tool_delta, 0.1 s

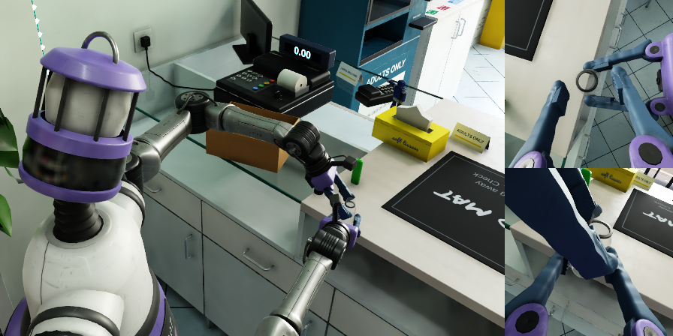R 270 824 955, 39 31 87, 91 0 -41, 33. L 264 786 963, 60 79 -15, -25 0 -97, 58. Camera 877, 2 58 81, 100 -4 0

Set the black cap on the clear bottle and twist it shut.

R500500500500500500494 L504491459500496494500
